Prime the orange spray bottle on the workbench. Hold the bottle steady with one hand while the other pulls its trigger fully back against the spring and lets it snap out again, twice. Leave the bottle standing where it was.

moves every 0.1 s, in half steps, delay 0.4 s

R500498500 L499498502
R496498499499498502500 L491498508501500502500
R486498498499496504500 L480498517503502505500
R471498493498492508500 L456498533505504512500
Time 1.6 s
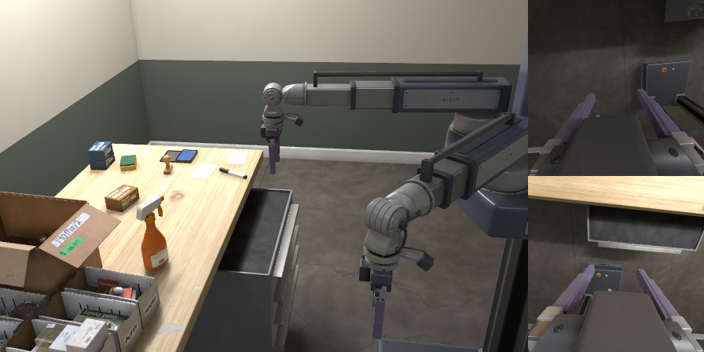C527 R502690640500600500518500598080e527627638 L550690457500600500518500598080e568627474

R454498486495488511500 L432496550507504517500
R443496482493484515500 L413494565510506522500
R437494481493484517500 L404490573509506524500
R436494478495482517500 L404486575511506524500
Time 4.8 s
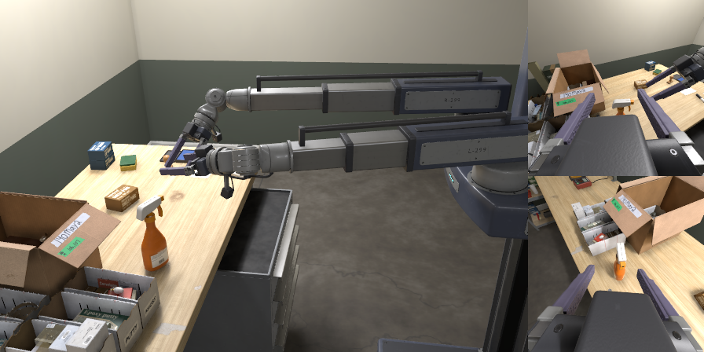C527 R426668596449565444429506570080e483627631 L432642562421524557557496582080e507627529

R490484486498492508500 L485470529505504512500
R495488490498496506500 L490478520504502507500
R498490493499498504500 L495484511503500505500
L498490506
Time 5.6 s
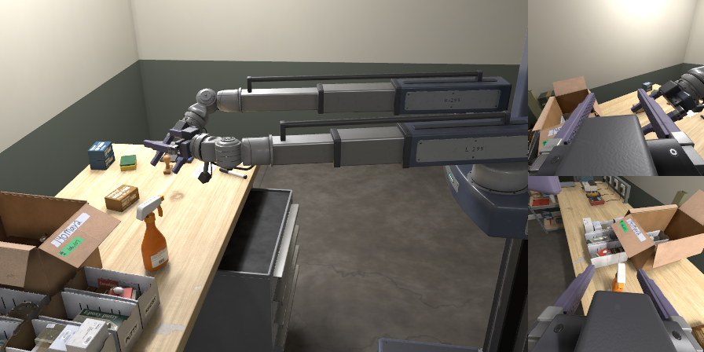C527 R421663590450557435421500561080e477627630 L424632574421507561561500579080e498627536

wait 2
R504496501 L504496499
hold
L504494501
hold
L504496501
hold
R502496501498500501500 L502496501
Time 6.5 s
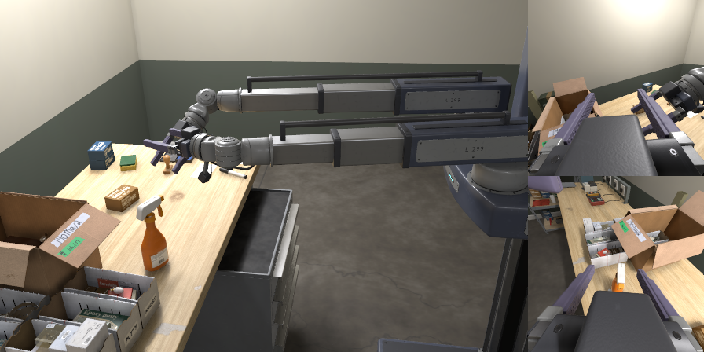C527 R421663590450557435421500562080e478627630 L424632574421507561561500579080e499627536

R499496502498502501500 L497496503502500501500
R494496505499504502500 L494496506
R491498508499508502500 L490496512
R489496507500510500500 L488494513499500502500
R489496507500510500500 L488494513
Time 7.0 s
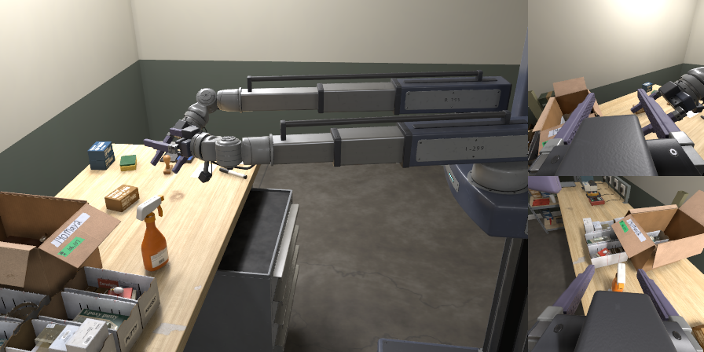C527 R421663590450557435421500562080e477627630 L424631574421507561561500579080e498627537

R492494506500508500500 L491496510
L496496507
R499496502500502500500 L499496504
hold
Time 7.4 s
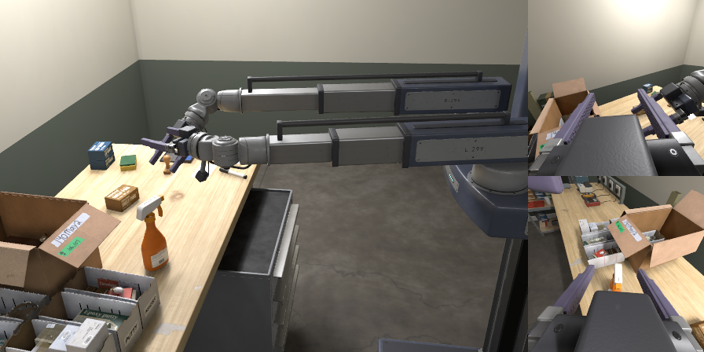C527 R418663591445557438425500567080e478627630 L421631576421506561561500579080e496627538

hold
hold
hold
hold
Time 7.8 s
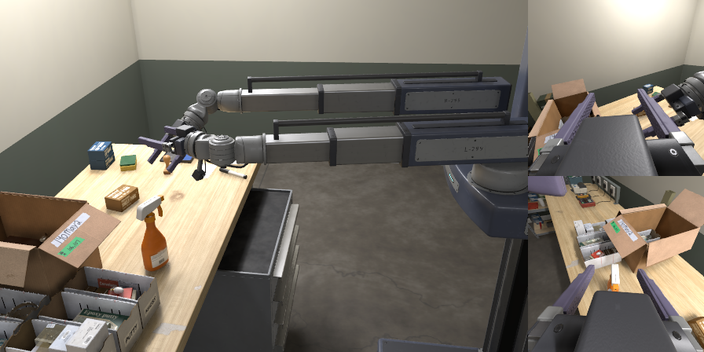C527 R417663592444556439427500568080e478627629 L420631577421506561561500579080e495627539

R502500501 L502502501
R502510501e502512501 L502510501e500512500
R502520501e502524501 L502520501e500524500
R502530501e502534501 L502530501e500534500
R502538501e502540501 L502538501e500540500
R504546501e501544498 L504546501e500544500
R504552501e499546498 L504552501e500546500
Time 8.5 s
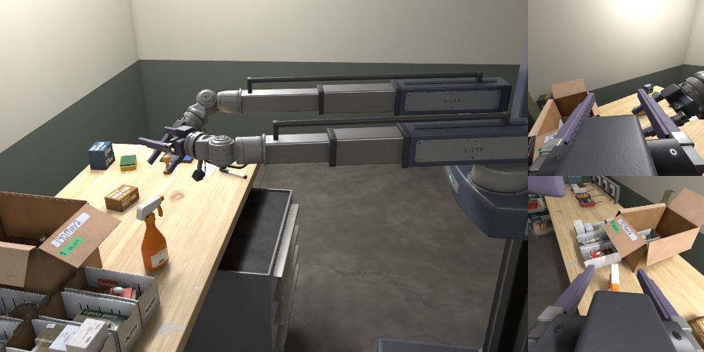C527 R417664592444557440427500568080e477629629 L420633577421506561561500579080e494629539

R502556501e497548495 L504556501e500548500
R502554501e497546497 L502554501e498546499
R502550501e501546498 L502550501e498546499
R502550501e501546498 L502550501e500546500
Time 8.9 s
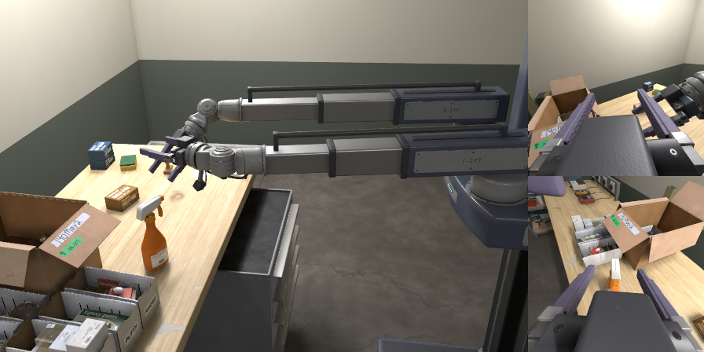C527 R417675592444557440427500568080e478638629 L420643577421506561561500579080e495638539

R502548501e501546498 L502548501e500546500
R502548501e501546498 L502548501e500546500
R502548501e501546498 L502548501e500546500
R502548501e501546498 L504548501e500546500
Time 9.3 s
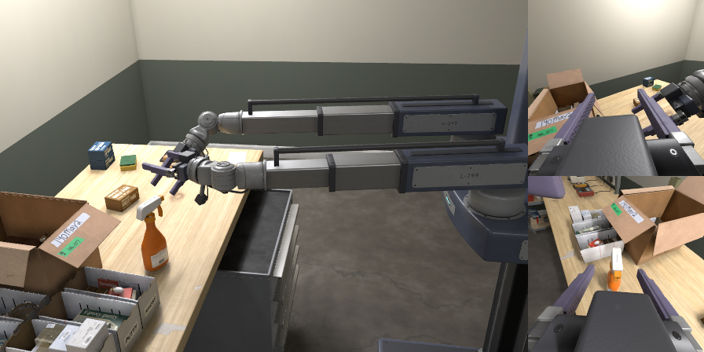C527 R417684592445558440427500568080e477648629 L420652577421507561561500579080e494648539

R502550501e501548498 L504548501e500548500
R502548501e501546498 L502548501e500546500
R502550501e501546498 L502548499e498546499
R502548501e501546498 L502548499e500546500
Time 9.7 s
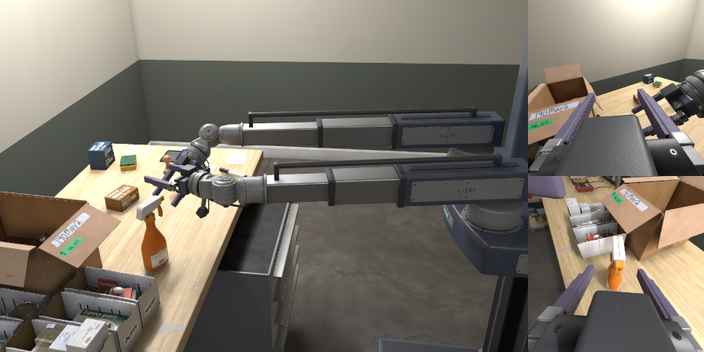C527 R417694592444558440427500568080e477659629 L420662577421507561561500579080e494659539

R504550499e501546498 L502550501e500546500
R504550499e501546498 L502550501e498546499
R502550501e501546498 L502550501e500546500
R502548501e500548500 L502548501e500548500
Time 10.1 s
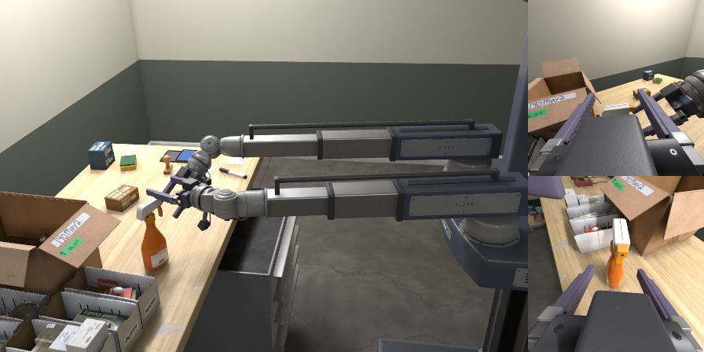C527 R417704592445558440427500568080e477669629 L420672577421507561561500579080e495669539

R502550501e500546500 L502548501e500546500
R502548501e500546500 L502546501e500546500
R502550501e500548500 L504548501e500548500
R502548501e500548500 L502548501e500548500
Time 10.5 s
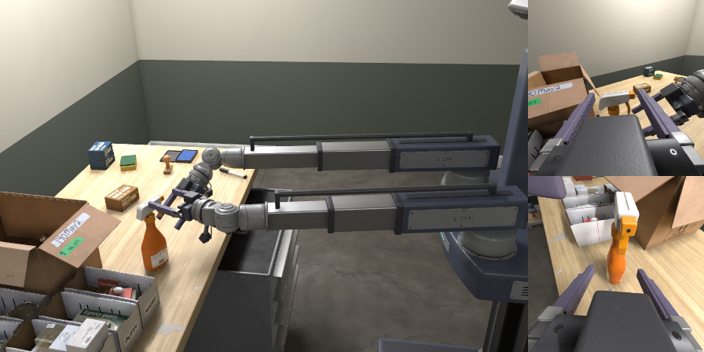C527 R417714592445558440427500568080e477678629 L420682577421507561561500579080e494678539

R502546501e500548500 L502546501e500548500
R502540501e502546501 L502540501e500546500
R502532501e503542503 L502532501e501542498
R502522501e502528501 L502522501e500528500
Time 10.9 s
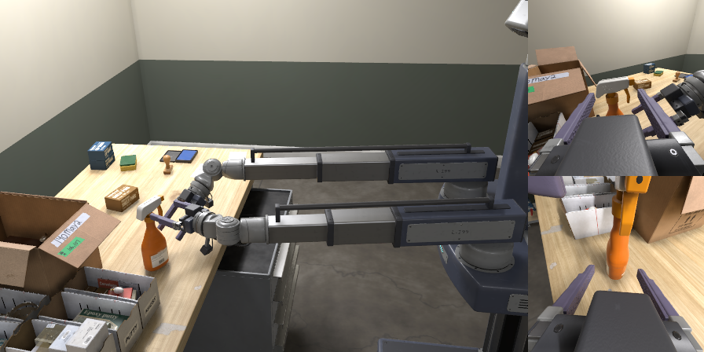C527 R417724592445558440427500568080e477688629 L420692577421507561561500579080e494688539

R502510501e500514500 L502510499e500514500
hold
hold
hold
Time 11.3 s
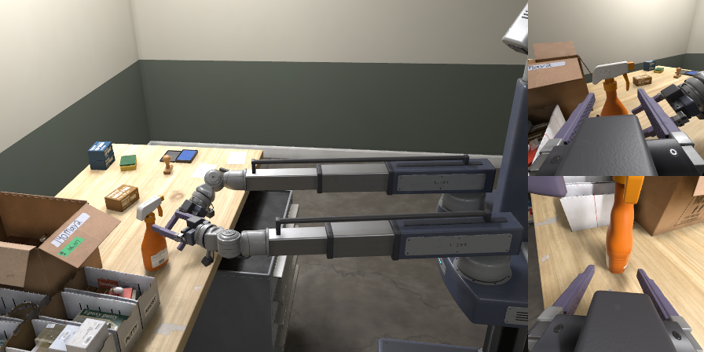C527 R417732592444556440427500568080e478697629 L420700577421506561561500579080e494697539

hold
R494498494 L496498505
R484498485 L490498512
R471500472500502500500 L480500517
R463500464502502501500 L473500521500500500500
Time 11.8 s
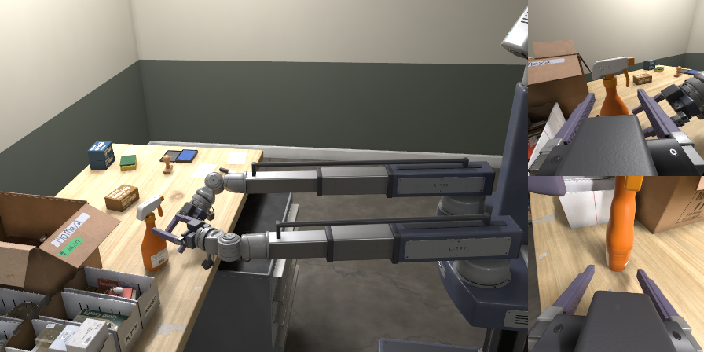C527 R417733592444557440427500568080e478697629 L420701577421506561561500579080e495697539

R461500463 L468500524
R466498467500500500500 L467500525498500499500
R473498471 L467500525
R480496477500500500468 L469498526
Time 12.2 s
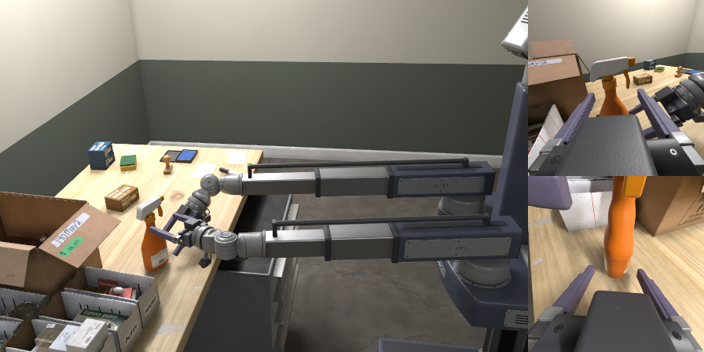C527 R412733587444557440427500569080e472697625 L416702580421506561561500579080e491697542

R488496486 L472498523
R492496491 L475496521
R497496495 L480496517
L485496514
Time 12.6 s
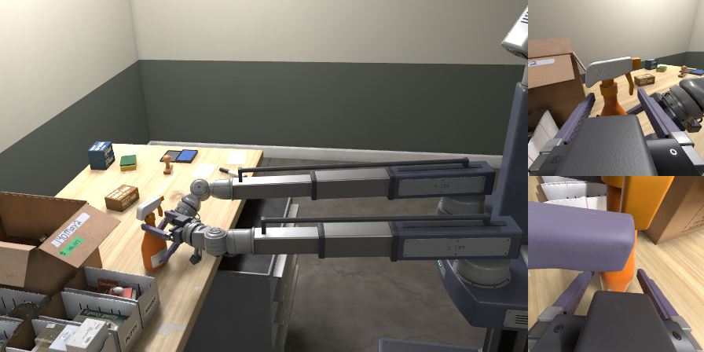C527 R405734580444558441427500569080e466697619 L408702586421507561561501579080e483697546

L493496510
L496496507
hold
hold
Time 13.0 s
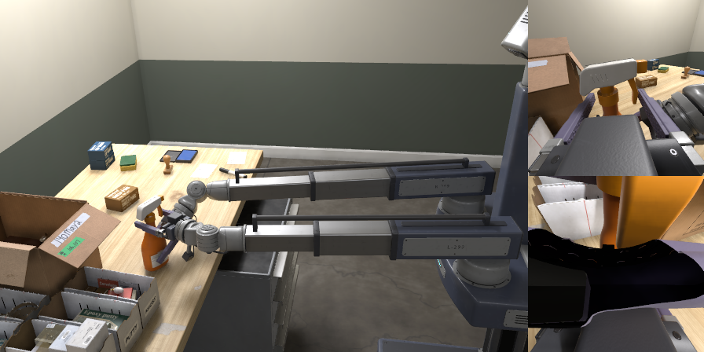C527 R404734579444558441427500569059e465697618 L404702589421507561561500579080e478697549

R502496501500500500495
hold
R502496501
hold
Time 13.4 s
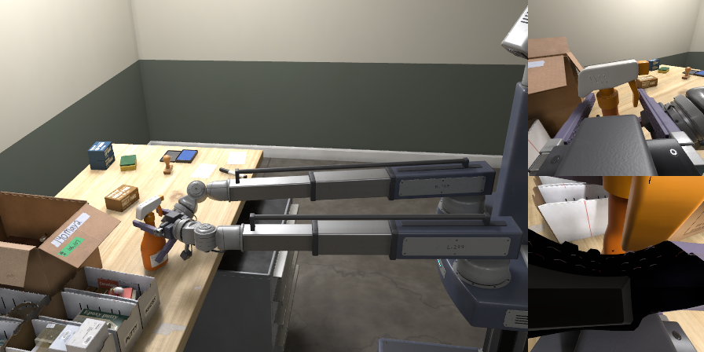C527 R404734579444558441427500569051e465697618 L403702589421507561561500579080e478697550

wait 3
L502496501500500500460
L502496501500500500460
L502496501500500500460
L502496501500500500460
L502496501500500500467
hold
L505496504502500499500
hold
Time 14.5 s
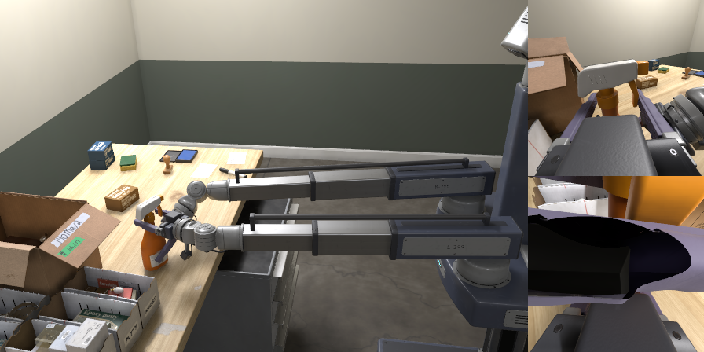C527 R404734579444558440427500569051e464697618 L403702590421507561561500579062e478697550

hold
hold
L503496503502500499527
hold
hold
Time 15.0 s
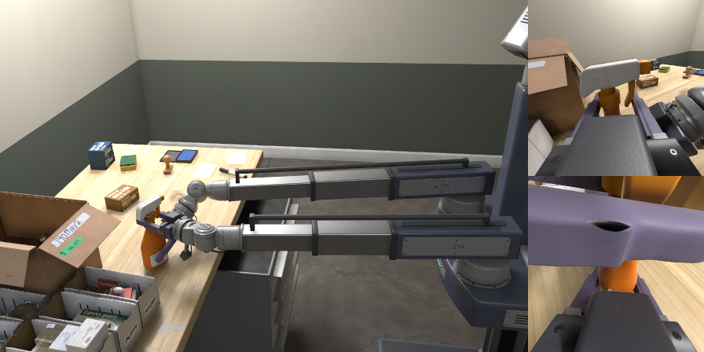C527 R404734580444557440427500569051e465697618 L403702589421507561561501579051e478697550

hold
hold
R502496501
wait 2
L504496499500500500460
